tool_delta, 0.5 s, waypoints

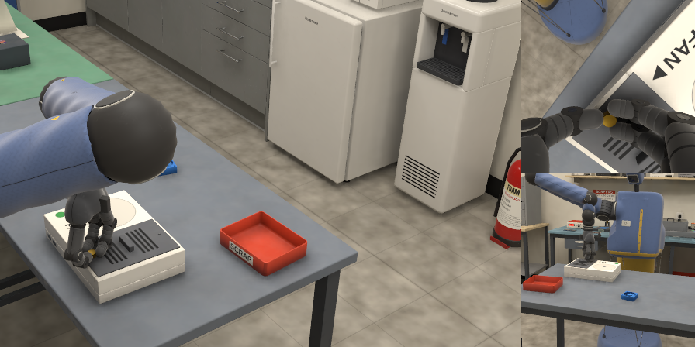R -305 951 1247, 0 100 0, 28 0 96, 5, tips 0 -17 158, 15 9 159, -15 13 160. Camera 1020, 2 51 86, 100 -5 0

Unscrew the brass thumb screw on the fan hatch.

R499500500499500392495t500506496i500497498m500494497
